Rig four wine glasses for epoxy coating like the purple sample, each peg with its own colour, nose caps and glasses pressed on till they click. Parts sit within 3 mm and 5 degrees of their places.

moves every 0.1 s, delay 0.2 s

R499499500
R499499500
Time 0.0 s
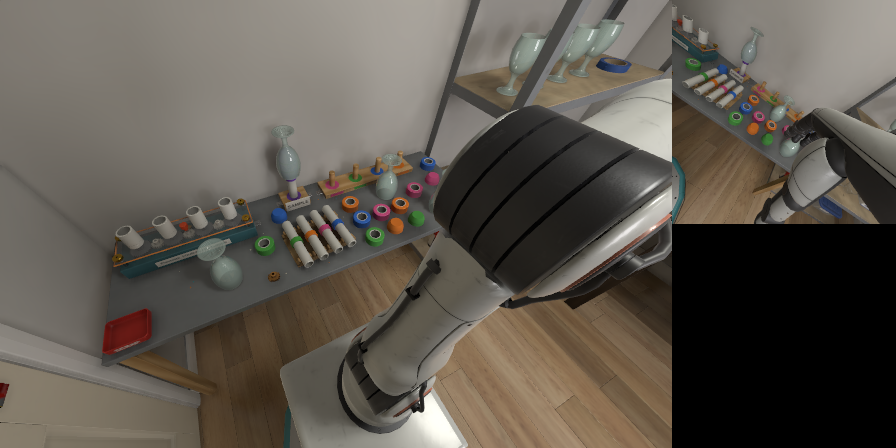C550 R603610359500600499457501590136t521485675i530648677m506649678r482650673l460647646e533531282

Ri501500500m501500500r500485502l500497502
Ri503500500m502500500r501441491l502469509
Rm503500500r502416458l509424494
Ri503501500r503428424l511413455
Rr501466433l506444432
Rr501493464l502483451
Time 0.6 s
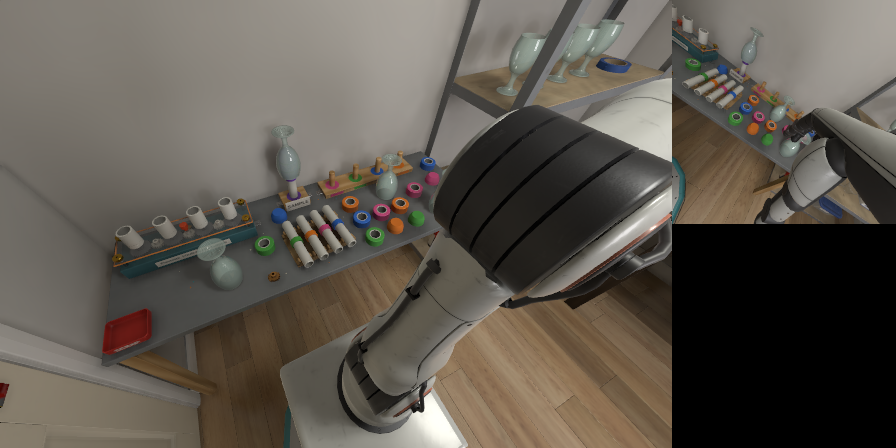C550 R603610359500600499457501590136t521485675i533648677m508649678r484574648l466590651e533531282

Rr501500491l501501480
Rr501500497l500502494
R495499499500501500500r501501498l501502495
R490497499499504500500i500499500l500501496
R481497502498506499500t500506502i500494501m500494500
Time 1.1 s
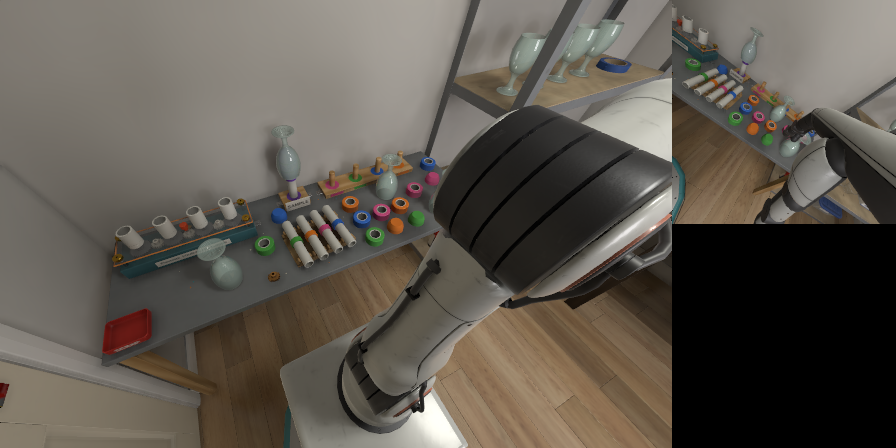C550 R603610359500600499457500590136t521484675i534648677m509649678r486556594l469555587e533531282

R472500507498509499500t500511502i500489501m500488500
R465503514498511499500t500511501i500493499m500488500
R463506520498512499500t500511500m500488500
R464508524498512499500t500509499i500495498m500488500
R465509525498512499500t500511500i500489500m500488500
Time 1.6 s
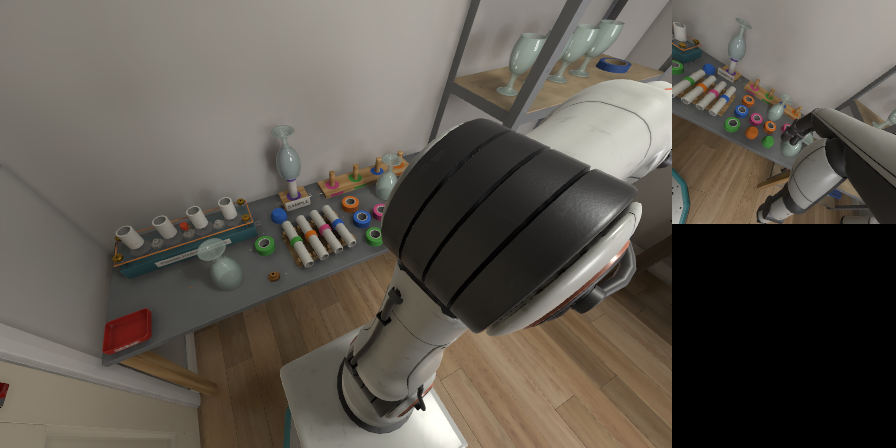C550 R589611363501600495472505596119t522496677i533635679m509637678r486557593l469555585e523530276

R468510524498512499500t500512500i500488500m500488500
R471510523499511499500t500512500i500487500m500488500
R473510522499511499500t500511500i500488500m500488500
R474510520499510499500t500510500i500488500m500488500
R474510519499510500500t500510500i500488500m500488500
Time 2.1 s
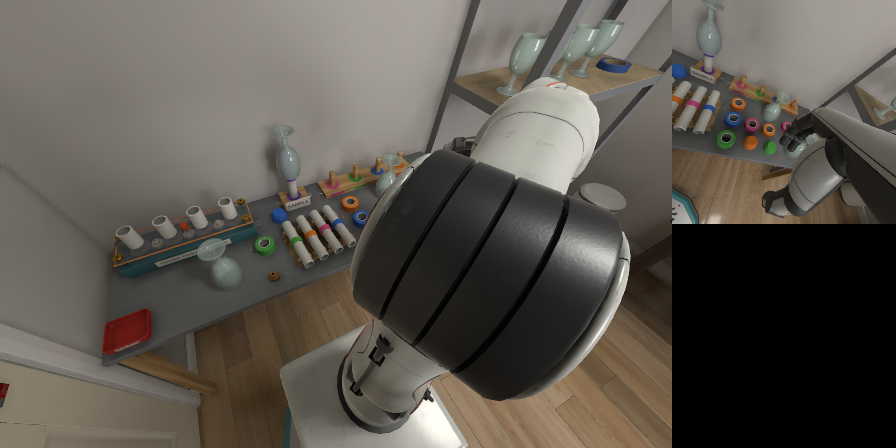C550 R572616376501599490495511599085t522513677i533620678m509618678r486557593l469555585e517530270

R475510518499510500500t500510500i500488500m500488500
R476511517499510499500t500509500i500488500m500490500
R476511516499510499500t500509500i500495500m500495500
R476511516498510499500t500499500m500499500
R476511515498510499500t500511498i500494499m500493498r500500498l501500498
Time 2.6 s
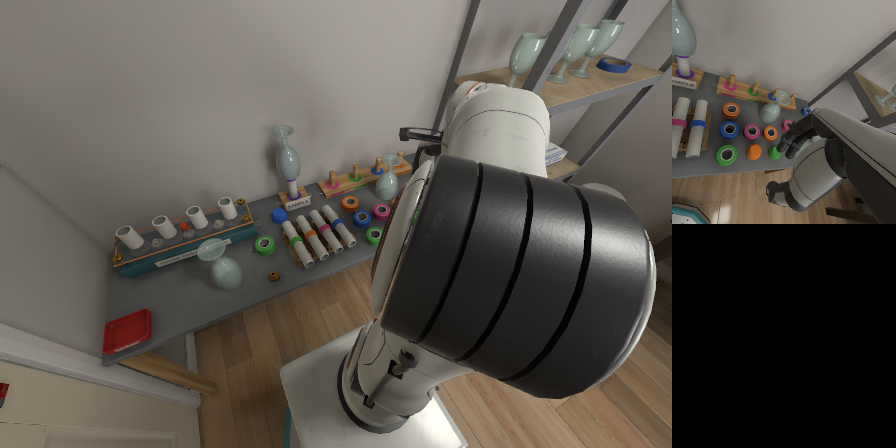C550 R559622386500599486515514598052t522527677i533601678m509600678r486557593l469555585e519530269

R475512515498510500500t500502500i500498500m500499500r499500500l501500500
R474512514499511500500t500504500r500500501
R474513514498511499500t500508499i500496499m500498499r499500500l501500500
R472514514498511499500t502522495i499489498m500490497r500500496l500500497
R469517514498513500500t500503500i500498500m500498500r499500500l500500499
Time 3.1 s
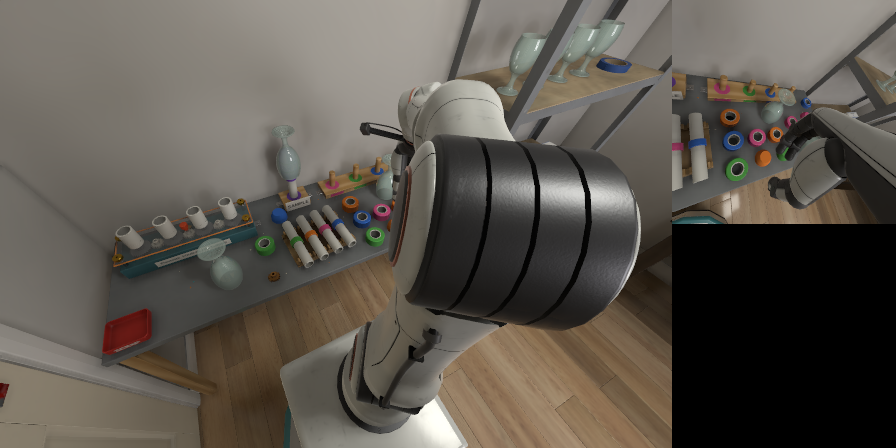C550 R545629394498598482534518592043t521533676i533598678m509598678r486557593l470555585e522530275

R466519513497514500500t499492502i500505501m500505502r500500502l500500501
R464521514497514499500r500500503
R460524514497516499500
R459527513497516499500
R458529512496516499500
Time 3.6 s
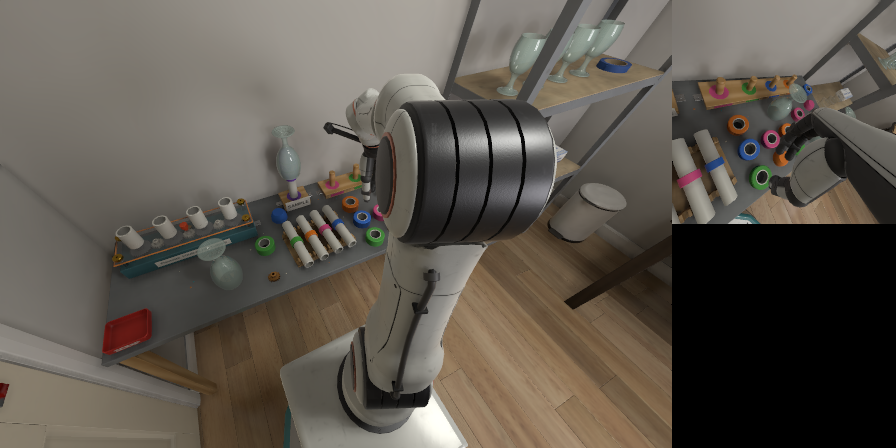C550 R527639402495597477557522579041t521535677i533597678m509598678r486557594l470555584e522531289

R460531510496516500500
R462533510497515500500
R468532509498513500500
R475528507498510500500
R483522505498508500500
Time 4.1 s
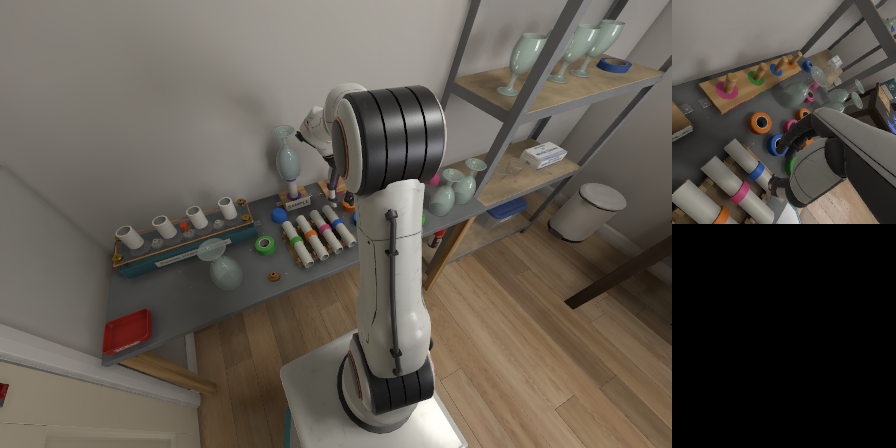C550 R505656408489596473578525557043t521534677i533598678m509598678r486557594l470555584e513538311

R490516503499505500500
R496509501500503501500
R499503500
hold
hold
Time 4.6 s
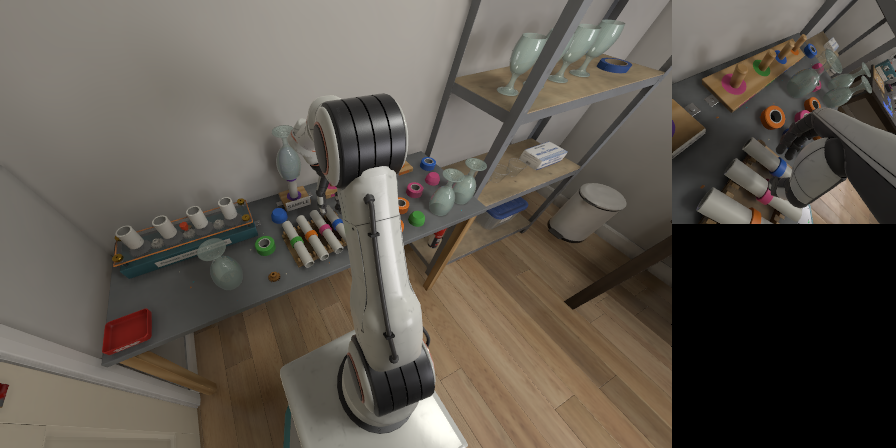C550 R498666410487595472585526547043t521534677i533598678m509598678r486557594l470555584e508545322

hold
hold
R501498499
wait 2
R501500499
R502504500
R504509502
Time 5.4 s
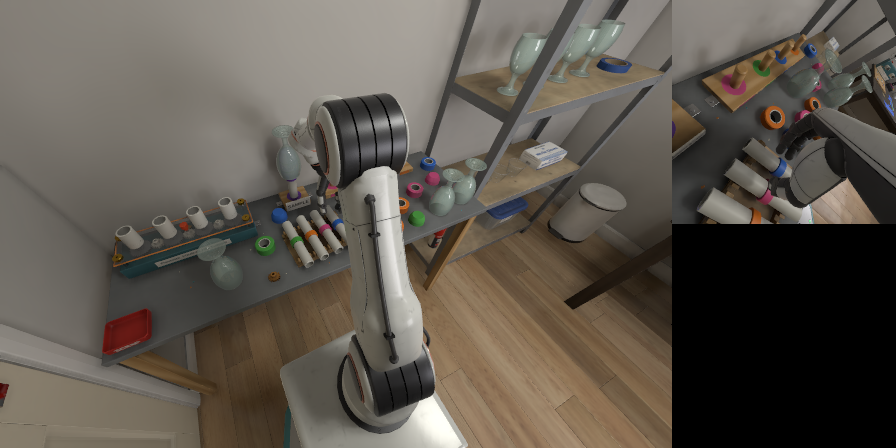C550 R498666410486595472584526547043t521534677i533598678m509598678r486557594l470555584e508544322

R505516504501499500500
R505520505
R503520502
R502518500
R501514499
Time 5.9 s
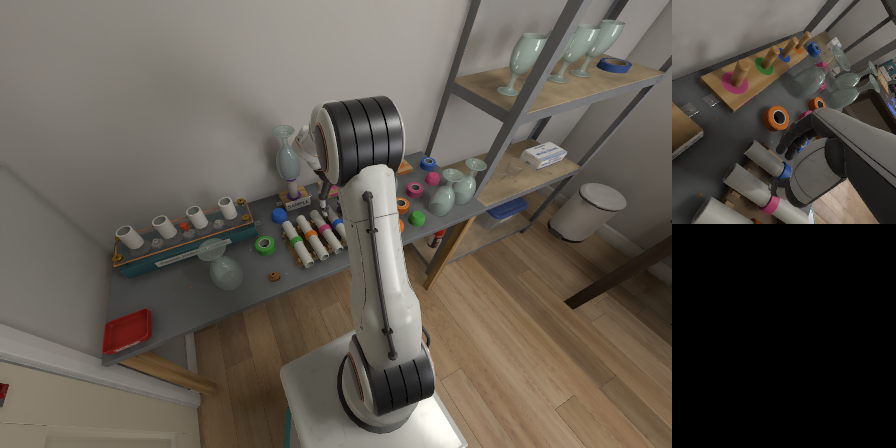C550 R499672412486595473584526548043t521534677i533598678m509598678r486557594l470555584e507547326

R500510499t500505500i500498500m500497500
Rt500507500i500496500m500495500
R499500499t500507500m500495500
Rt500506500i500496500m500495500
R499499499t500505500i500496500m500495500
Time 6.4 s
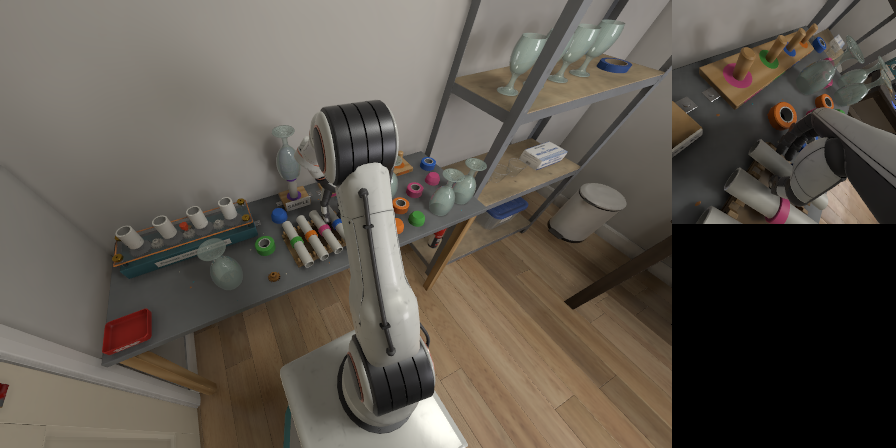C550 R500680412486595473584526548037t521538677i533596678m509596678r486557594l470555584e507549328

Rt500500499i500496500m500499500
R499499498t501509497i500497499m500496498r500500499
Rt503527491i499489497m500488495r500501496l500501497
R500498499t505542484i497481494m499480491r500500496l501500496
R500492500t505545482i497478493m499477490r500500496l501501496
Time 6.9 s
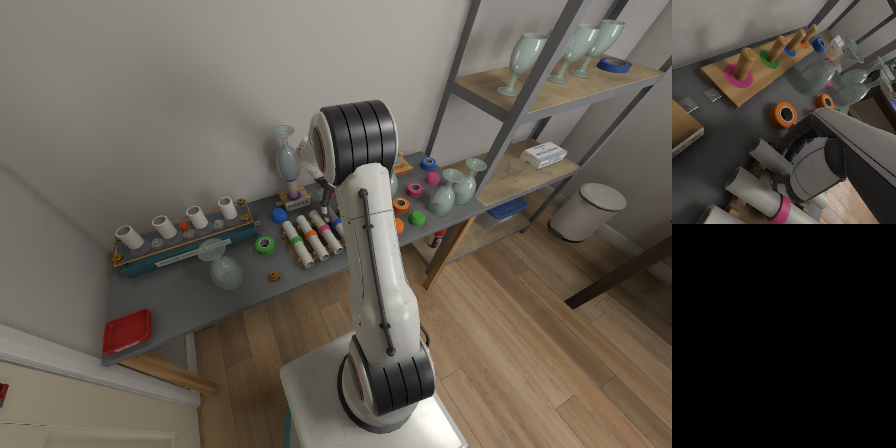C550 R499680412486595473584526548030t521541677i534592678m509593678r486557594l470555584e506549328

R501485500i497478492r500500496l501501496
R501477499t505543482i497477492r500501496
R500472499r500501496l501501497
R500474500r500501496l500501497
R500481500
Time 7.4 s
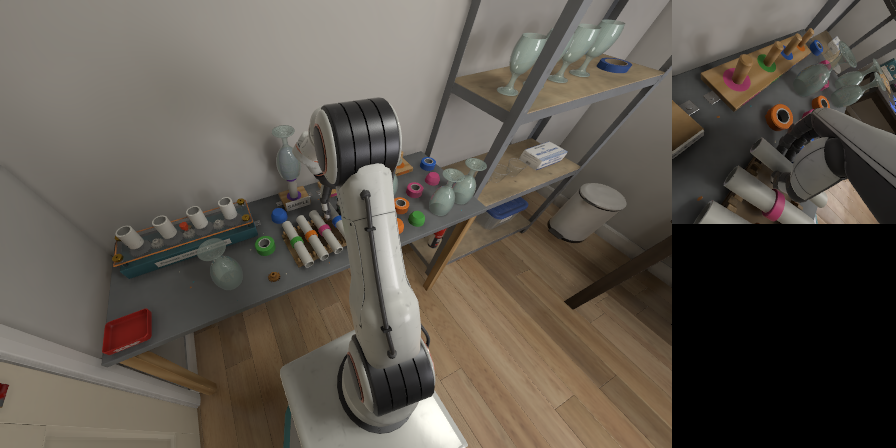C550 R499674412486595473584525548026t521545676i534592678m509592678r486557587l470557579e507547326

R501490499r500501496l500501497
hold
Rr500501497l500501497
hold
R500498499r499502498
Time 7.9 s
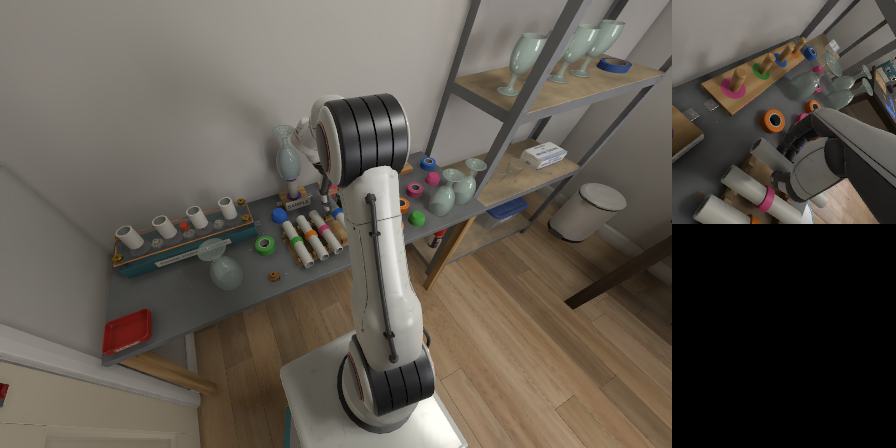C550 R499666412486595473584525548026t521545676i533592678m509592678r486559582l469559574e508545322

R500493499502499502500
R501486499504498505500
R503479500506496508500
R503474502509495511500
R503471504510495512500
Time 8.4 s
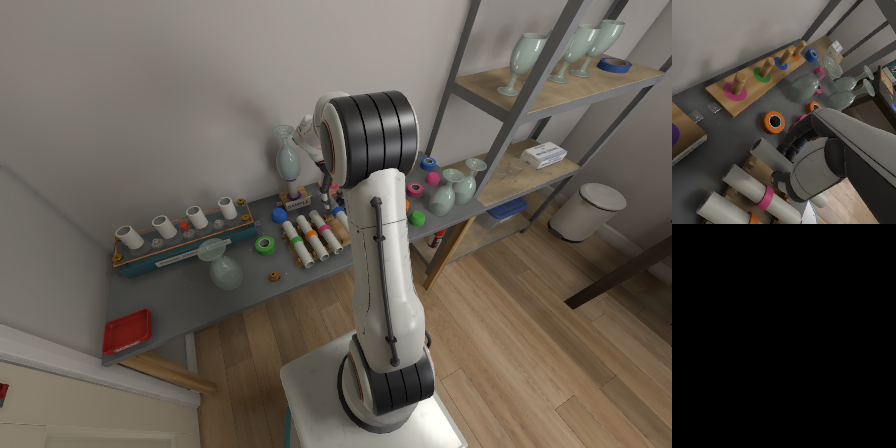C550 R499662412482596477581528551026t521545676i533592678m509592678r486560579l469559572e510543319

R504471506511495513500
R504474507511494514500
R504476507511494514500
R504478508511495513500
R504479509511495512500
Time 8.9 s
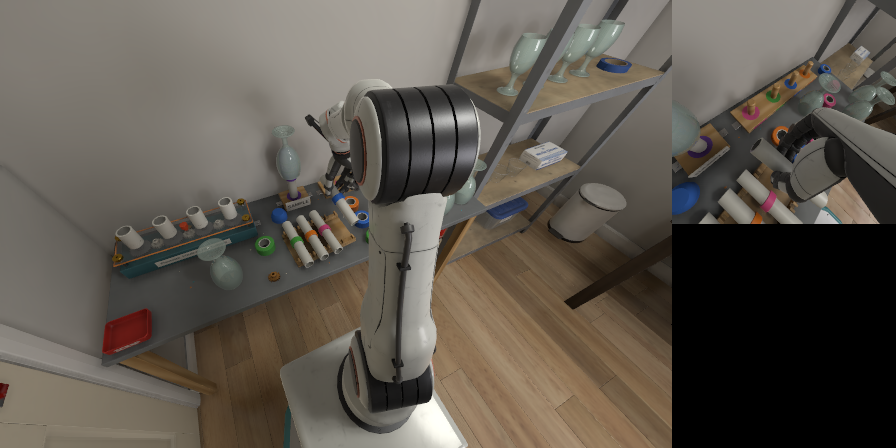C550 R499648416461592492567534566026t521545676i533592678m509592678r486560579l469559572e517535305

R504481509510495512500
R503484508509496511500
R503486508509496510500
R503487508508496510500
R503487508508497510500
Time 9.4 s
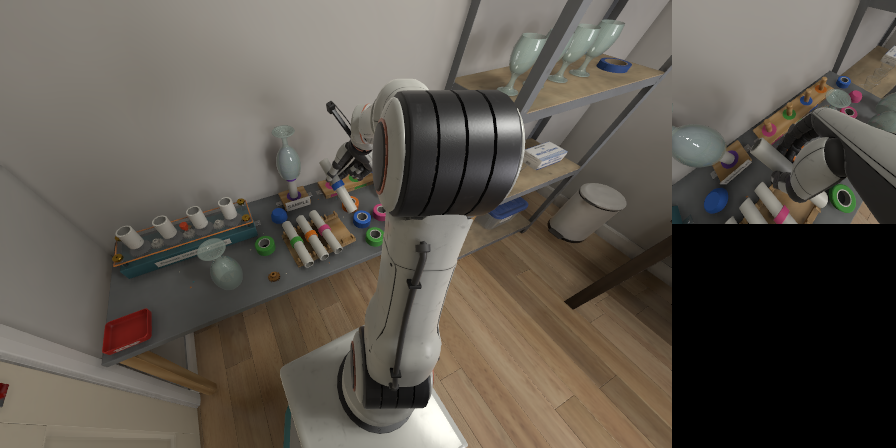C550 R499638422443582503553534578026t521545676i533592678m509592678r486560579l469559572e522533297

R503488508508497510500
R503489508508496510500
R503489509507496510500
R502489510508496510500
R502488511509496511500
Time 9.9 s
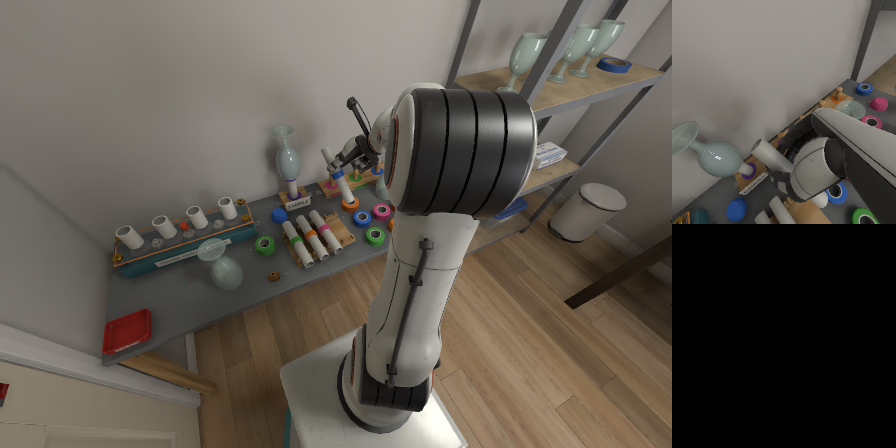C550 R500631427429569509540530586026t521545676i533592678m509592678r486560579l469559572e524533298

R503487513509495512500
R503485515510495513500
R503485517511495513500
R502485518512495514500
R503485520512494514500
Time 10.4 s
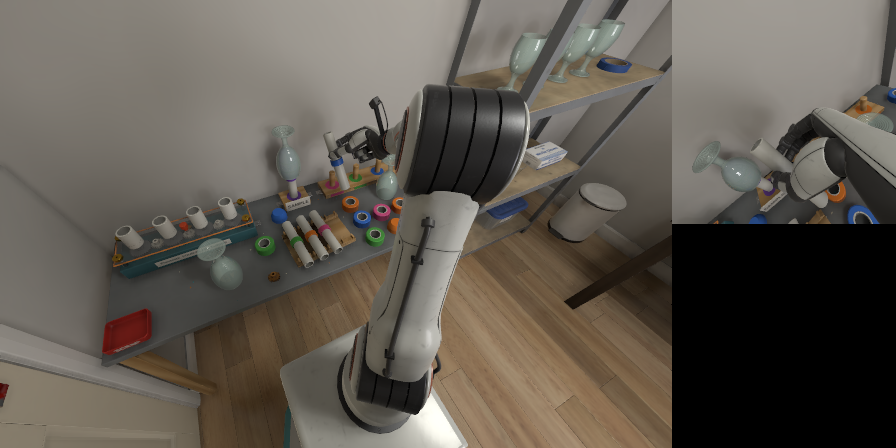C550 R501623435415551512526521594026t521545676i533592678m509592678r486560579l469559572e528535305

R503486521511494514500
R502487523510495514500
R502490522509496513500
R501495517508497510500
R501500512505498507500
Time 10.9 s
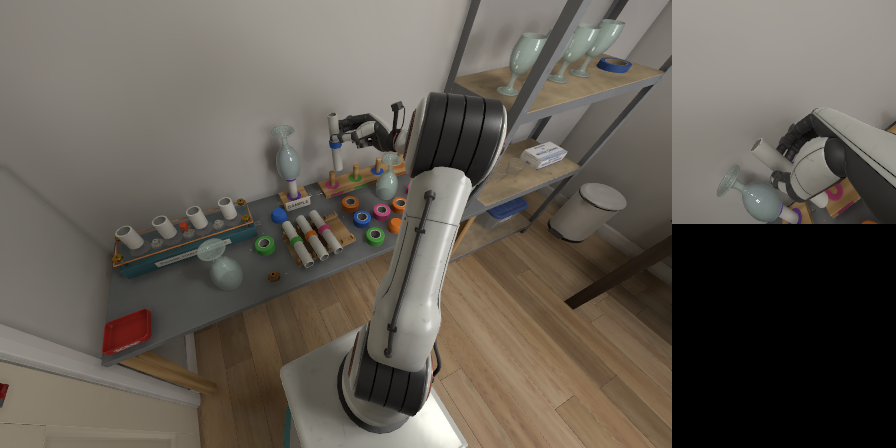C550 R501614447404527510512506599026t521545676i533592678m509592678r486560579l469559572e535544321

R500500505502499504500
hold
hold
hold
hold
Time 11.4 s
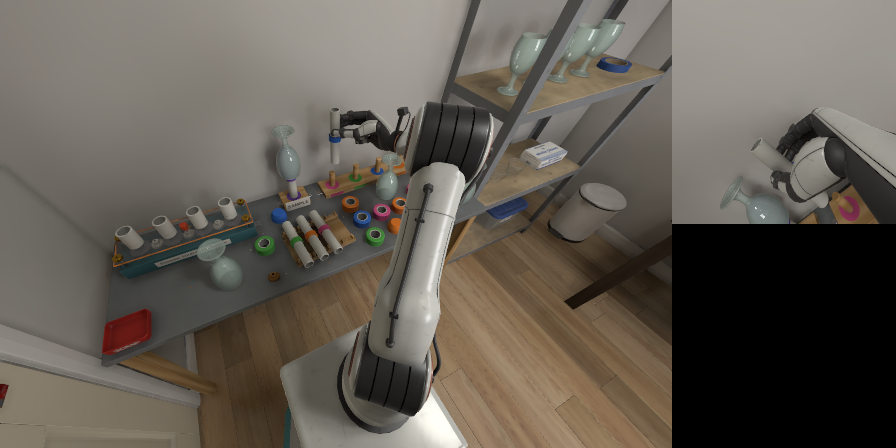C550 R502613451402518508508500600026t521545676i533592678m509592678r486560579l469559572e538550330

hold
R499499498
R499499498501500500500
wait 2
Rm499476489r500501500
hold
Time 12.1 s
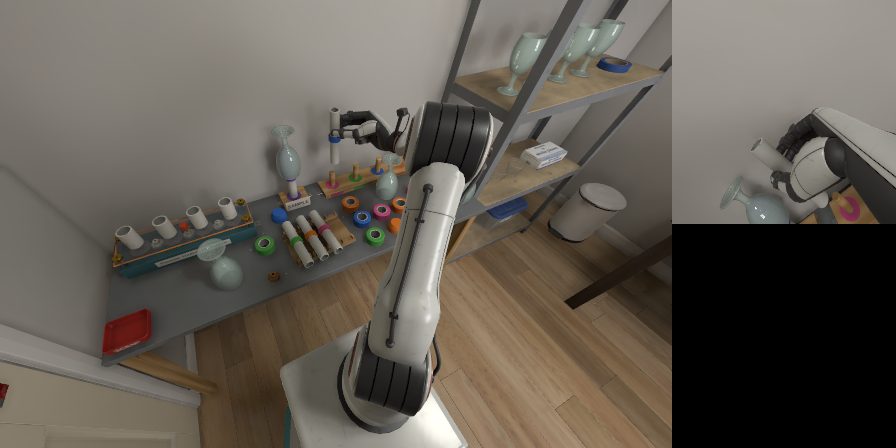C550 R501613451402518509509500600026t521545676i533592678m509592678r486560579l469559572e538550330

B501497500
B503488500
B505475500
B508462500
R502500500 B510452500
B512445500
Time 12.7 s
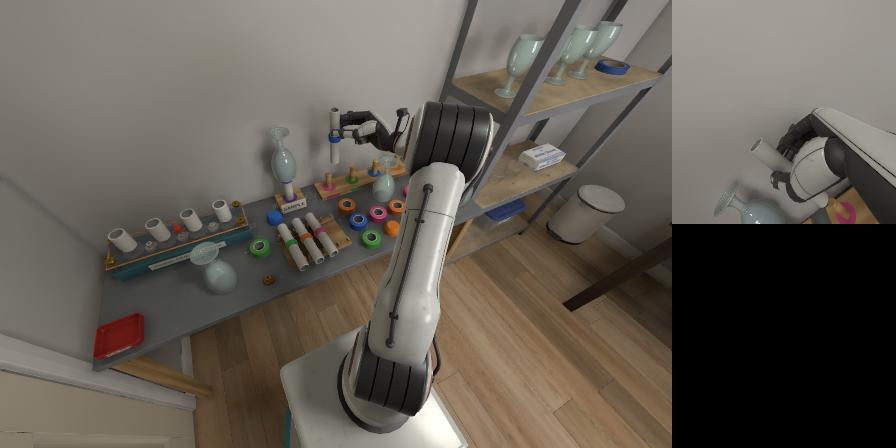C550 R501613451402518509509500600026t521545676i533592678m510592678r486561580l469559572e537550329

B512441500
B512440500
B512442500
B511448500
B510455501
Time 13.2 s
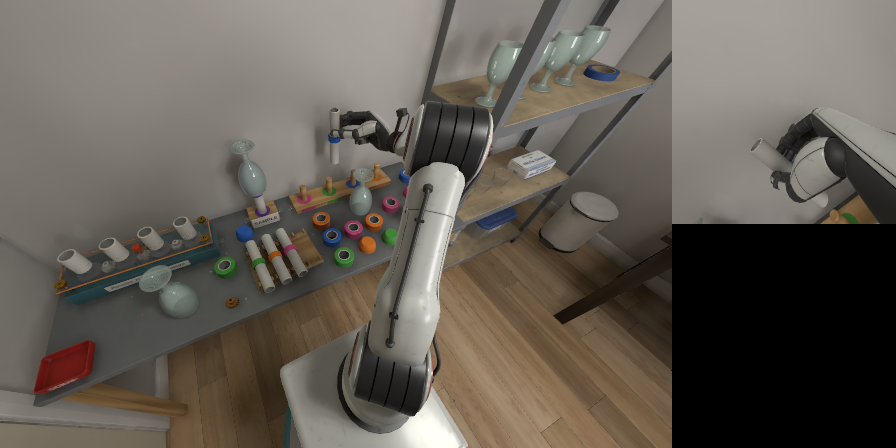C550 R501613451402518509509500600026t521545676i533592678m510592678r486561580l469559572e535550327

B508465501
B505477500
B502490499
hold
hold
